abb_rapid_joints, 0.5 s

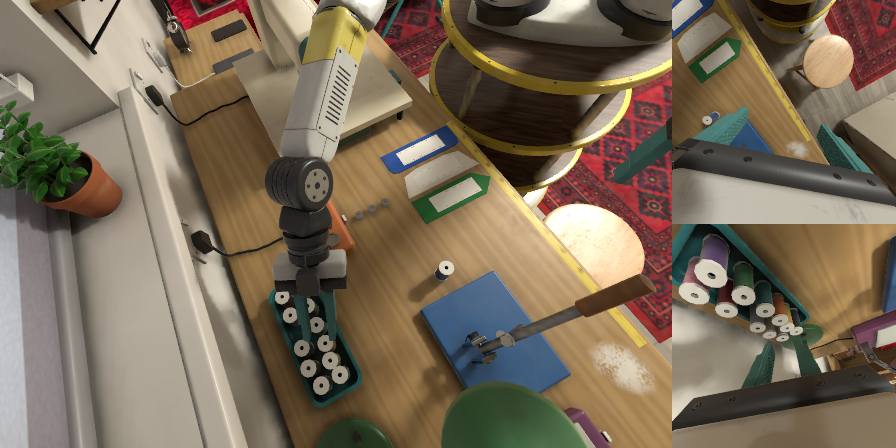R joints 33 70 39 49 -20 30 -39, 932 -324 123, 67 24 -71, -34 94 0, 32. L joints -9 25 0 96 -10 60 14, 606 99 273, 0 0 -100, 0 100 0, 110. Camera 948 -224 686, -35 -22 -91, -32 94 -11
T_ROB_R: MoveAbsJ [32.8,70.4,38.9,48.8,-20.3,29.6,-39.2], vmax, fine, tool0;
T_ROB_R: g_MoveTo 32.0;
T_ROB_L: MoveAbsJ [-9.0,25.3,-0.1,95.7,-10.2,60.4,14.0], vmax, fine, tool0;
T_ROB_L: g_MoveTo 110.0;

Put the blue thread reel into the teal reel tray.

T_ROB_R: MoveAbsJ [33.3,69.1,38.9,50.3,-20.1,29.6,-38.9], vmax, fine, tool0;
